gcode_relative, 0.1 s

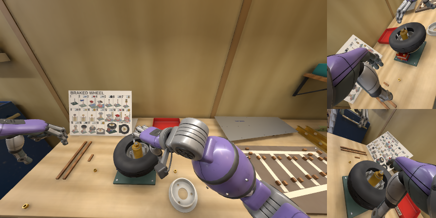R 412 63 1022, 14 16 -98, 66 72 21, 96, tips 15 -36 107, 21 129 107, 4 130 109, -13 128 106. L 381 389 1068, 0 0 -100, -82 57 0, 75, tips 15 -2 125, 24 -92 126, 7 -92 126, -10 -40 66. Base. Head 1 33. Camera 160 2 1373, 84 2 -54, 2 -100 0

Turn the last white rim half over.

T1 G91 G1 X-1.9 Y-5.1 Z0.0 A-0.5 B0.0 C1.5 S96.0
T1 M100 (thumb) 0.7 7.2 6.3
T1 M100 (index) 0.4 -8.7 5.9
T1 M100 (middle) 0.0 -7.9 6.6
T1 M100 (ring) 0.1 -8.5 7.4
T2 G91 G1 X0.0 Y0.0 Z0.0 A0.0 B0.0 C0.0 S74.2
